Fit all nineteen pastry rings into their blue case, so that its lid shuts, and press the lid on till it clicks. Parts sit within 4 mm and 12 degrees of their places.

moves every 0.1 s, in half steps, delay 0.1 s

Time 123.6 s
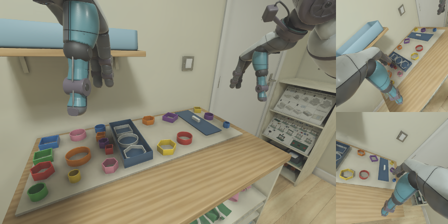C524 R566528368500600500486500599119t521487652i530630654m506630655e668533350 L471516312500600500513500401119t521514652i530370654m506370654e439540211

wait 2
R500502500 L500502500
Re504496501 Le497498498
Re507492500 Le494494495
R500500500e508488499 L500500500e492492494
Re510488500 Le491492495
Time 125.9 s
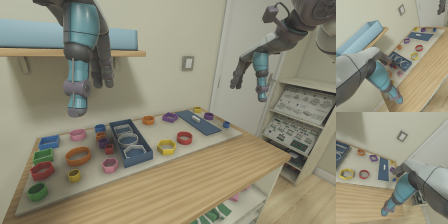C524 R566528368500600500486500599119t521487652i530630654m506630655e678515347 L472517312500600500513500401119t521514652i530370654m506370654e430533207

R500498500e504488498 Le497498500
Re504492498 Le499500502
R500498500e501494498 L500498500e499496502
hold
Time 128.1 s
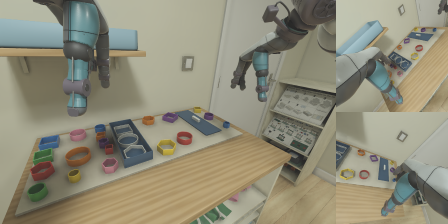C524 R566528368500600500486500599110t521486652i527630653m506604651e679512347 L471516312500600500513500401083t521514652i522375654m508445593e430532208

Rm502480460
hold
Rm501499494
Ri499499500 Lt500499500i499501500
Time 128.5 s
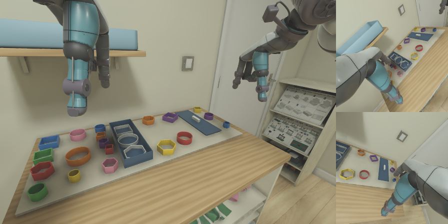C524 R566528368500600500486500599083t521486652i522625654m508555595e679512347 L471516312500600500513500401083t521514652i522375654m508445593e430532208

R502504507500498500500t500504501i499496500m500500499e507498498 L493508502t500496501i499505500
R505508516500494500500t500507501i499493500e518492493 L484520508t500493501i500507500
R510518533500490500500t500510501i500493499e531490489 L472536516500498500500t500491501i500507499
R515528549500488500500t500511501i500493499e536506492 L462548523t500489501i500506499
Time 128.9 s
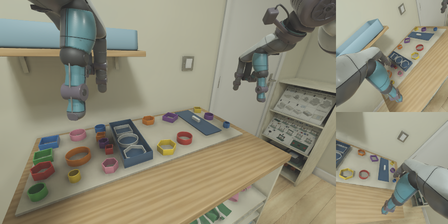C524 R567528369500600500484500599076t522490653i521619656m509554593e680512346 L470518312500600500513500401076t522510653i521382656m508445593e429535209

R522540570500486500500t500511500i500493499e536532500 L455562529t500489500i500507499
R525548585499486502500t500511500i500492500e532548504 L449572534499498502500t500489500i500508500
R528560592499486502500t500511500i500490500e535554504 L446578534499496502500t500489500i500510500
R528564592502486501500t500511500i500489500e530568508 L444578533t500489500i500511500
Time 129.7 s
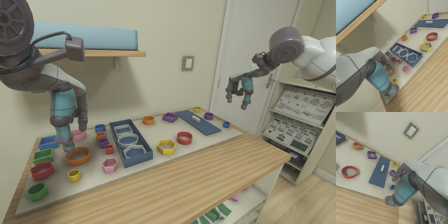C524 R577552403500600500464500593038t522517653i521597655m509554593e692530347 L449549326501600499517499401038t522483653i522402655m508445593e430567217

R527576586500486500500t500498500i500499500m500500499 L455586529502498501500t500502500i500501500
R527572586502486501500t500501500i500499500m499500500 L455586529502496501500t500497500i500504500m500500499
R523568578502488501500t500502500i500498500m500500501e504540501 L459584527t500499500i500501500
R520566563502488501500t500506499i501494499m500500499e502534501 L466576524500498503500t500498500i500502500
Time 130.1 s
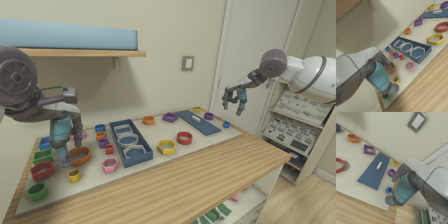C524 R582567421500600500455500589036t521518653i521595655m508554593e694540347 L439566332501600500519500402036t522482653i522405655m508445593e433580217

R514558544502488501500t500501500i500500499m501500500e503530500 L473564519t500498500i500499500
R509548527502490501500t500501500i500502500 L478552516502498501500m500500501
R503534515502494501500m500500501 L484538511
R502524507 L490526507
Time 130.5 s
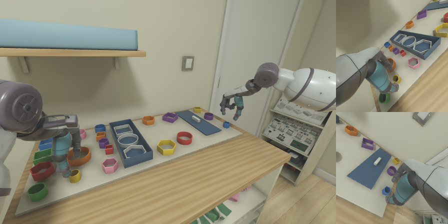C524 R585578430500600500448500586033t521521653i522594654m509554593e694546347 L434579336501600500520500402034t522480653i522405655m508446593e435588217

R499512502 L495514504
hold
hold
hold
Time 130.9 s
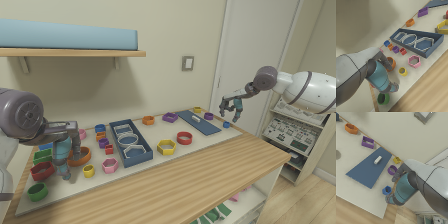C524 R585580430500600500448500585033t521521653i522595655m509554593e694549347 L433581337500600500520500402034t522480653i522405655m508446593e436590216

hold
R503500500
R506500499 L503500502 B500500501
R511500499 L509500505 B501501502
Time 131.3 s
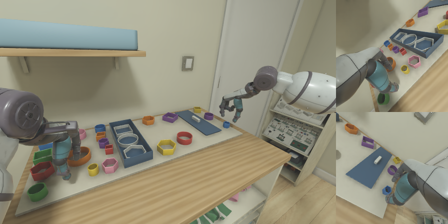C524 R585580430500600500448500585033t521521653i522595655m509554593e694548347 L433581337500600500520500402034t522480653i522405655m508446593e436590216

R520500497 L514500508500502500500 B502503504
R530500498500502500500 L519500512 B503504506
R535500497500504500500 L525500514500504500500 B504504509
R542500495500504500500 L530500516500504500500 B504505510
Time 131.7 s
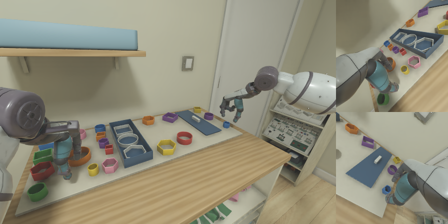C524 R586580430500600500448500585033t521521653i522595655m509554593e695549348 L433582337500600500520500402034t522480653i522405655m508446593e434589216

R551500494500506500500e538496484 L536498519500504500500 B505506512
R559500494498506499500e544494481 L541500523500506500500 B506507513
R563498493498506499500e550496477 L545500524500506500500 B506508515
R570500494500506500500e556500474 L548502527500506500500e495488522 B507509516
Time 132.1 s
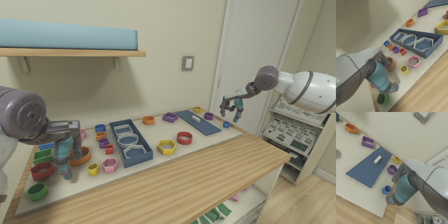C524 R586580430500600500448500585033t521521653i522595655m509554593e696549349 L433581337500600500520500402034t522480653i522405655m508446593e430585214

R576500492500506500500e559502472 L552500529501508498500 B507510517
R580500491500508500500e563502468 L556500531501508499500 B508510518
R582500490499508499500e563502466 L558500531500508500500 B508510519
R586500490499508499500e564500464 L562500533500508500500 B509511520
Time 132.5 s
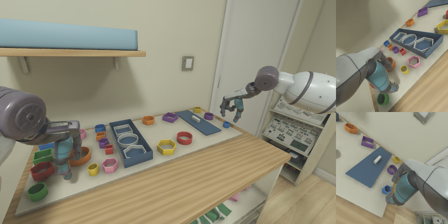C524 R586580430500600501448499585033t521521653i522595655m509554593e697549350 L433582337499600500520500402034t522480653i522405655m508446593e424583213

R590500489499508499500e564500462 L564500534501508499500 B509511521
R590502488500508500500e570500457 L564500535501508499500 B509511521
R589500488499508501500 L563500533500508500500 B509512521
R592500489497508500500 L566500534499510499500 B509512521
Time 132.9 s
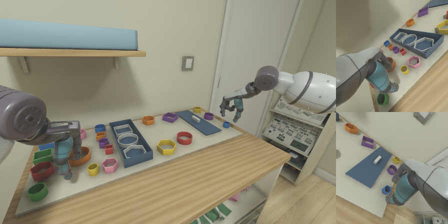C524 R586580430500600501448499585033t521521653i522595655m509554593e697549351 L433582337499600500520500402034t522480653i522405655m508446593e419584214

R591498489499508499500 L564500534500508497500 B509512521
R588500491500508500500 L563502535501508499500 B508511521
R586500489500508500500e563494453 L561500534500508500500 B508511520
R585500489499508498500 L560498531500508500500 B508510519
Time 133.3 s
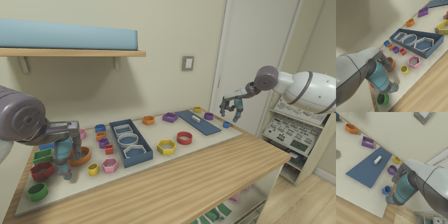C524 R585580431499600501448499585033t521521653i522595655m509554593e697550350 L433582337500600500520500402034t522480653i522405655m508446593e414588217

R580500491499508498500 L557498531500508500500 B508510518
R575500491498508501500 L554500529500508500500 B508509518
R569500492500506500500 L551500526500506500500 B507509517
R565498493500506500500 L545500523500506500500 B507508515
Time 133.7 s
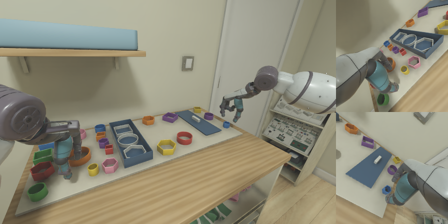C524 R585580430500600500448500585033t521521653i522595655m509554593e696549349 L433581337500600500520500402034t522480653i522405655m508446593e410592221

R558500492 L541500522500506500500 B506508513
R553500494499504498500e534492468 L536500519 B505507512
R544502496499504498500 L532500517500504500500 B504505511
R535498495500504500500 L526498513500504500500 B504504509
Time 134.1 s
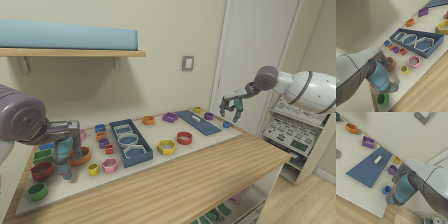C524 R585580431500600500447500585033t521521653i522595655m509554593e695549348 L433581337500600500521500402034t522480653i522405655m508446593e407594223

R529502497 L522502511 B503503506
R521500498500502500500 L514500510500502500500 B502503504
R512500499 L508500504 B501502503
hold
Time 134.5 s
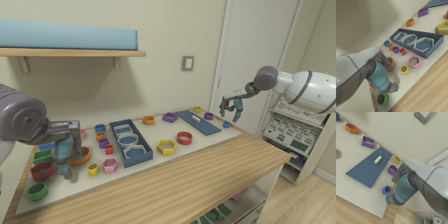C524 R585580431500600500447500585033t521521653i522595655m509554593e694548347 L433582337500600500520500402034t522480653i522405655m508446593e406594224

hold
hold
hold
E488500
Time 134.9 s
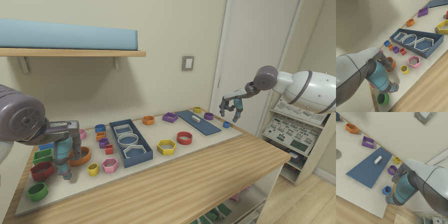C524 R585580430500600500447500585033t521521653i522595655m509554593e694548347 L433581337500600500520500402034t522480653i522405655m508446593e406594224

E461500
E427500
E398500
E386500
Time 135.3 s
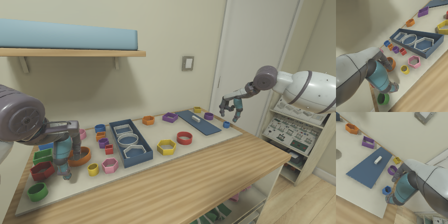C524 R585580430500600500447500585033t521521653i522595655m509554593e694548347 L433581337500600500520500402034t522480653i522405655m508446593e406594224

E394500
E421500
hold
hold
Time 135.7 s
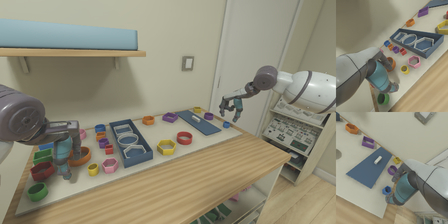C524 R585580430500600500447500585033t521521653i522595655m509554593e694548347 L433581337500600500520500402034t522480653i522405655m508446593e406594224

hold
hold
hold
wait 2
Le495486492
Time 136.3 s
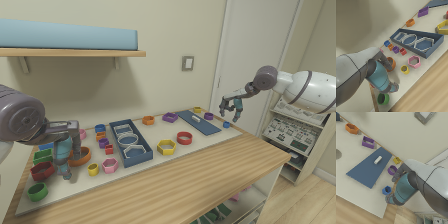C524 R585580430500600500447500585033t521521653i522595655m509554593e694548347 L433581337500600500520500402034t522480653i522405655m508446593e406594224

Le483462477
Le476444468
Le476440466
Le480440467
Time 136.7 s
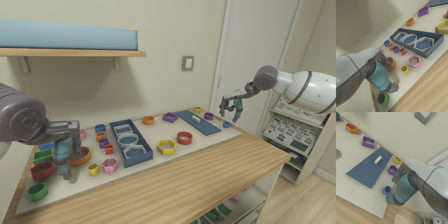C524 R585580430500600500447500585033t521521653i522595655m509554593e694548347 L433581337499600500521500402034t522480653i522405655m508446593e403588221

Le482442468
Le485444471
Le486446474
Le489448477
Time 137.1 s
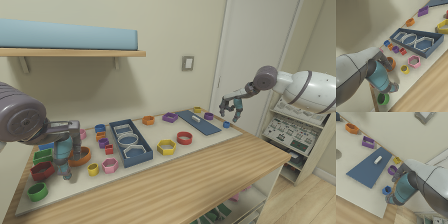C524 R585580430500600500447500585033t521521653i522595655m509554593e694548347 L433581337499600500521500402034t522480653i522405655m508446593e399576215

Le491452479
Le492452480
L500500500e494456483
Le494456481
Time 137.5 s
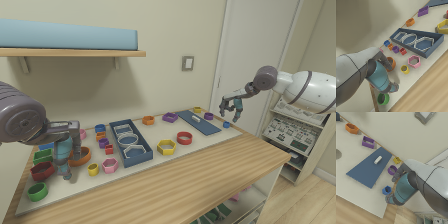C524 R585580430500600500447500585033t521521653i522595655m509554593e694548347 L433582337499600500521500402034t522480653i522405655m508446593e397566211

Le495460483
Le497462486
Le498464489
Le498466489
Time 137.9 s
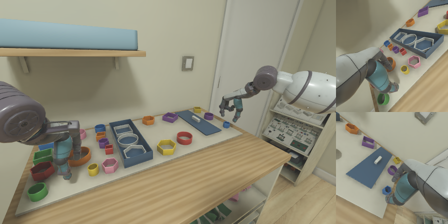C524 R585580430500600500447500585033t521521653i522595655m509554593e694548347 L433582337500600500521500402034t522480653i522405655m508446593e396557208

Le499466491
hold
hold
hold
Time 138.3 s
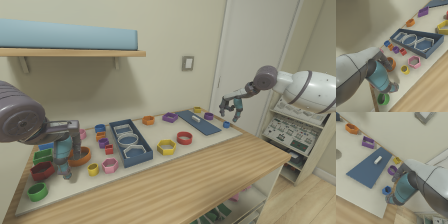C524 R585580430500600500447500585033t521521653i522595655m509554593e694548347 L433581337500600500521500402034t522480653i522405655m508446593e396551206

hold
L507498505
L514498509
L524498515
L533500521e498496533
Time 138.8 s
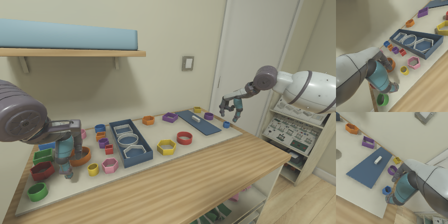C524 R585580430500600500447500585033t521521653i522595655m509554593e694548347 L434581337500600500521500402034t522480653i522405655m508446593e396551208

L536502524
L536506524
L528510517
L517510511
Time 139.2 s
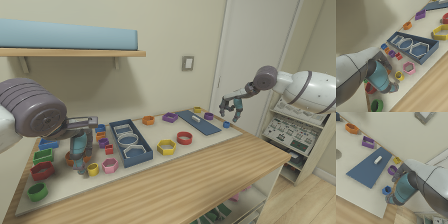C524 R585580431500600500447500585033t521521653i522595655m509554593e694549347 L441582342500600500521500402034t522480653i522405655m508446593e396551215

L507508505
hold
L502502501
hold
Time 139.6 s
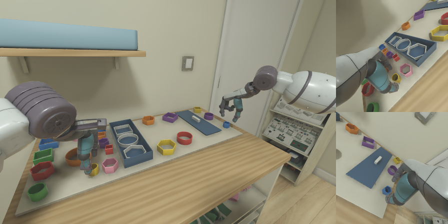C524 R585580430500600500447500585033t521521653i522595655m509554593e694548347 L443583343500600500521500402034t522480653i522405655m508446593e396552218

L500502500500502500500
hold
hold
L499510502t500498500i500502500
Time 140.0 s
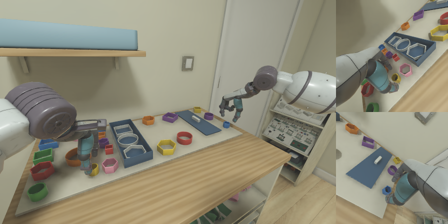C524 R585580430500600500447500585033t521521653i522595655m509554593e694549347 L444584344500600500520500402034t522480653i522405655m508446593e396552217

L499522502500498500500t500495500i500505500
L498530499t500492500i501509500
L498528499t500489500i501511500
L500518500t500489500i501511500
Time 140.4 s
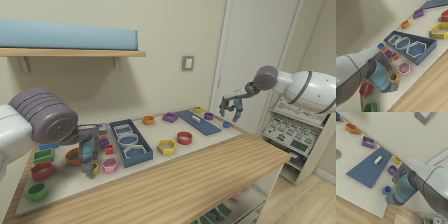C524 R585580431500600500447500585033t521521653i522595655m509554593e694549347 L443587344500600500521500402028t522476653i522409655m508446593e396553217

L500510500t500490500i501505500
Lt500496500i501505500
Lt500500499i500503499
L500502500t500496498i500507498m500500497
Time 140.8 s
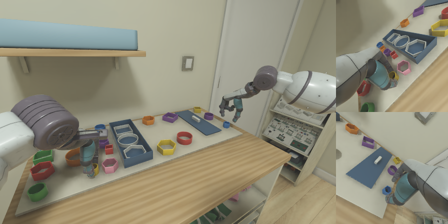C524 R585580430500600500447500585033t521521653i522595655m509554593e694548347 L443590344500600500521500402014t522466654i523417655m508446593e396554217

L500500500t500492497i501511497m500501496
L500490500t501490498
L500476500t501490498m500500496
L501462503m500500496
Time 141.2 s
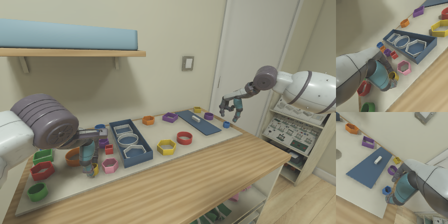C524 R585580430500600500447500585033t521521653i522595655m509554593e694549347 L443589344500600500521500402013t521467653i523420654m509446590e396554217

L504452508m500500496e498480510
L508452520m500500496
L512460532
L520476550500498500500m500500496
